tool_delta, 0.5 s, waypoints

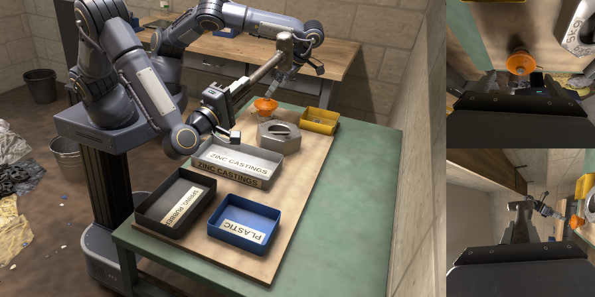R 66 331 783, 63 -29 72, 19 96 23, 25. L 204 475 1121, -36 91 21, -51 0 -86, 104. Base. Camera 1501, 2 55 84, 100 -4 0

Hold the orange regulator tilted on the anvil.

R499497503507500500475 L500501527 B500500500
